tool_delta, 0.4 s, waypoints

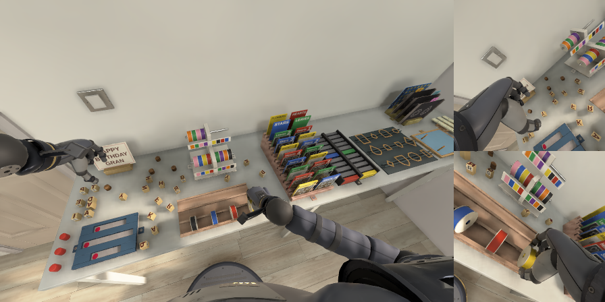R 102 661 264, 0 100 0, -28 0 96, 29, tips 15 16 124, 15 78 125, 6 44 70, -10 40 62, -21 40 56. L -368 401 268, 0 100 0, 13 0 -99, 38, tips 15 -10 124, 15 -83 125, 6 -43 74, -10 -41 66, -22 -40 59. Base. Camera 1507, 0 77 64, 100 0 0

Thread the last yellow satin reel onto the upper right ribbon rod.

R482526450500500500485t501518497i501482497m500500496r500500496l500500498 L499500500500500500501t500500500i500500500m500500500r500500499l500500500 B500500500
